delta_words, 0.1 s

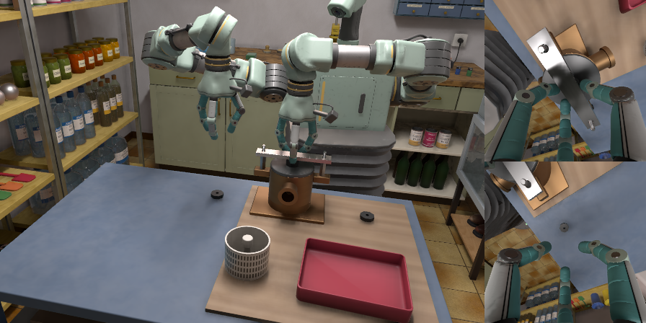R -51 363 913, 0 100 0, -95 0 -33, 49, tips 0 -33 146, 28 16 147, -28 16 147. L 140 408 887, 0 100 0, -19 0 -98, 31, tips 0 35 147, 16 -9 147, -16 -9 147. Base. Camera 1446, 1 44 90, 100 -3 0

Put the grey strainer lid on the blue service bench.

R right 0 open 1t500500500i500500500m500500500 L right 0 close 7t500500500i495502500m505502500 B500500500
